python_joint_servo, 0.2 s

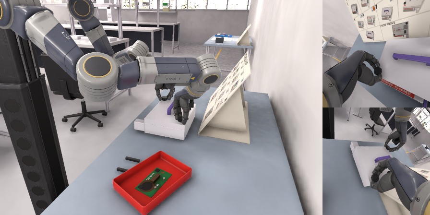R joints 19 61 -65 46 89 -89 -94, 533 -92 84, 0 -1 -100, -42 91 -1, 24, tips 15 27 124, 24 66 126, 7 67 126, -10 40 66, -22 39 59. L joints 29 27 -72 102 -10 -99 72, 461 108 86, 0 -1 -100, -86 -50 0, 24, tips 15 -26 124, 24 -66 126, 6 -66 126, -10 -40 66, -21 -39 60. Torso joints 681. Base. Camera 504 -794 447, -6 91 -42, 100 7 1
right.servo_j([0.336, 1.069, -1.126, 0.810, 1.553, -1.556, -1.646])
right.gripper.move(0.024)
right.move_thumb(0.015, 0.027, 0.124)
right.move_index(0.024, 0.066, 0.126)
right.move_middle(0.007, 0.067, 0.126)
right.move_ring(-0.010, 0.040, 0.066)
right.move_little(-0.022, 0.039, 0.059)
left.servo_j([0.502, 0.464, -1.264, 1.787, -0.177, -1.736, 1.257])
left.gripper.move(0.024)
left.move_thumb(0.015, -0.026, 0.124)
left.move_index(0.024, -0.066, 0.126)
left.move_middle(0.006, -0.066, 0.126)
left.move_ring(-0.010, -0.040, 0.066)
left.move_little(-0.021, -0.039, 0.060)
torso.move(0.681)
base.move(0.000, 0.000, 0.000)

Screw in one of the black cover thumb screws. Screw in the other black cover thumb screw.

right.servo_j([0.230, 1.129, -1.126, 0.647, 1.577, -1.674, -1.896])
right.gripper.move(0.006)
right.move_thumb(0.015, 0.030, 0.124)
right.move_index(0.024, 0.062, 0.126)
right.move_middle(0.007, 0.063, 0.125)
right.move_little(-0.021, 0.040, 0.058)
left.servo_j([0.312, 0.506, -1.137, 1.697, -0.200, -1.906, 1.482])
left.gripper.move(0.018)
left.move_thumb(0.015, -0.029, 0.124)
left.move_index(0.024, -0.062, 0.126)
left.move_middle(0.006, -0.062, 0.126)
left.move_ring(-0.010, -0.041, 0.066)
